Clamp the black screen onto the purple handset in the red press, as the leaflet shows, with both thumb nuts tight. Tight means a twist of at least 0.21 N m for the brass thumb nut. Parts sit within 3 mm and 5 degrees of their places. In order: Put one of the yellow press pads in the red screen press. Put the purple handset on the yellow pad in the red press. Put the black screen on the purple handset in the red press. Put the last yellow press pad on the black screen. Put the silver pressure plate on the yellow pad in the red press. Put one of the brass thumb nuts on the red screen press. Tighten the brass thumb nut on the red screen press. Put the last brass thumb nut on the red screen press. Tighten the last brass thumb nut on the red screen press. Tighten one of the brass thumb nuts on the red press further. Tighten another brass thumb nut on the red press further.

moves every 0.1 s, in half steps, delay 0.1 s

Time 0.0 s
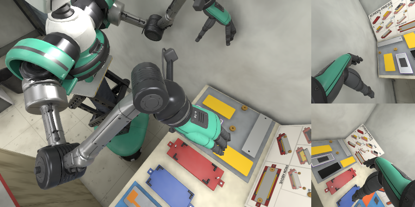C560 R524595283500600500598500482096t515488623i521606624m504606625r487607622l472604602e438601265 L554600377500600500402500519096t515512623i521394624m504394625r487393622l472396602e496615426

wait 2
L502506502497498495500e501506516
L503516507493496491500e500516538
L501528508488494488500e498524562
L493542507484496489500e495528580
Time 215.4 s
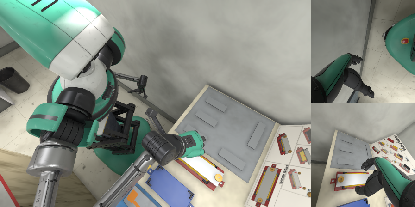C560 R524634284501600501594499535059t515510624i524584626m506584625r490541565l478539559e438599219 L450744418420560508443430456096t515512623i521394624m504394625r487393622l472396602e395670417

R505492495498504502500r500500501
hold
R500500500500500500500
hold
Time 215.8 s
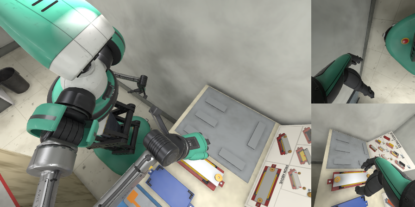C560 R525632283500600500595500531060t515510624i524584626m506584625r490541566l478539559e439599219 L450744418420560508443430456096t515512623i521394624m504394625r487393622l472396602e395670417

hold
hold
hold
hold
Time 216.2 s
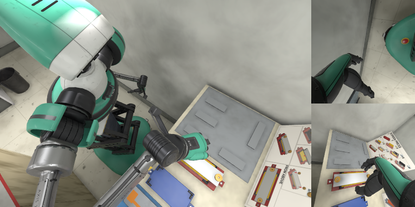C560 R525632283500600500595500532060t515510624i524584626m506584625r490541566l478539559e438599219 L450744418420560508443430456096t515512623i521394624m504394625r487393622l472396602e395670417

hold
hold
hold
hold
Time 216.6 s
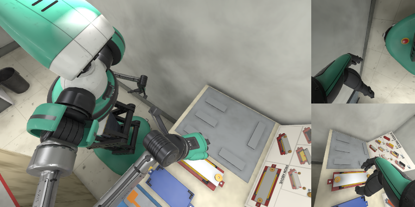C560 R525632283500600500595500532060t515510624i524584626m506584625r490541566l478539559e438599219 L450744418420560508443430456096t515512623i521394624m504394625r487393622l472396602e395670417

hold
hold
hold
hold
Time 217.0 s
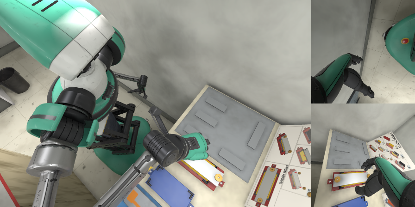C560 R525632283500600500595500532060t515510624i524584626m506584625r490541566l478539559e438599219 L450744418420560508443430456096t515512623i521394624m504394625r487393622l472396602e395670417

done
